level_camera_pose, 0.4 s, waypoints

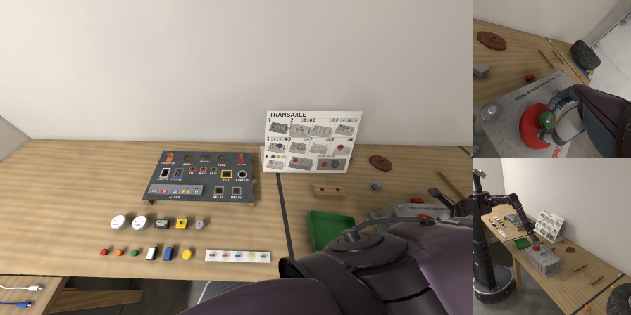R 648 529 165, 0 100 0, 97 0 23, 36, tips 14 14 105, 20 63 106, 6 62 105, -8 35 48, -18 34 44. Base. Head -20 50. Camera 668, 0 77 64, 100 0 0
R662632291500600500597500523036t500500500i500500500m500500500r500500500l500500500 B500500500 E500500

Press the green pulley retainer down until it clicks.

R662630291500600500597500523035t499502500i499500500m500501500r500500506l501499504
